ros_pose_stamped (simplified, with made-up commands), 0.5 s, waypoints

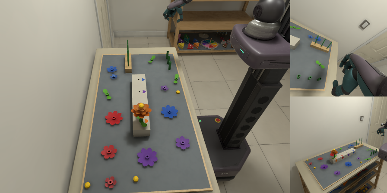R 397 -332 283, 0 1 -100, 94 -33 -1, 29, tips 16 14 112, 17 72 108, 6 44 74, -10 40 66, -21 39 60. Base. Camera 646 813 819, -6 -69 -72, -100 6 2
pose: {position: {x: 0.3971, y: -0.3322, z: 0.2828}, orientation: {x: -0.815, y: -0.579, z: 0.000, w: 0.004}}
gripper: {position: 0.0292}
thumb: {thumb_x: 0.0157, thumb_y: 0.0136, thumb_z: 0.1117}
index: {index_x: 0.0166, index_y: 0.0719, index_z: 0.1076}
middle: {middle_x: 0.0059, middle_y: 0.0437, middle_z: 0.0744}
ring: {ring_x: -0.0099, ring_y: 0.0400, ring_z: 0.0663}
little: {little_x: -0.0211, little_y: 0.0390, little_z: 0.0600}
base: {forward: 0.0000, left: 0.0000, turn_left: 0.000}

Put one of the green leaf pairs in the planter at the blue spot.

pose: {position: {x: 0.4928, y: -0.3219, z: 0.2073}, orientation: {x: -0.895, y: -0.445, z: 0.000, w: 0.003}}
gripper: {position: 0.0070}
thumb: {thumb_x: 0.0175, thumb_y: 0.0336, thumb_z: 0.1027}
index: {index_x: 0.0201, index_y: 0.0548, index_z: 0.1018}
middle: {middle_x: 0.0059, middle_y: 0.0436, middle_z: 0.0722}
ring: {ring_x: -0.0099, ring_y: 0.0400, ring_z: 0.0643}
little: {little_x: -0.0211, little_y: 0.0390, little_z: 0.0580}
base: {forward: -0.0002, left: 0.0002, turn_left: 0.000}
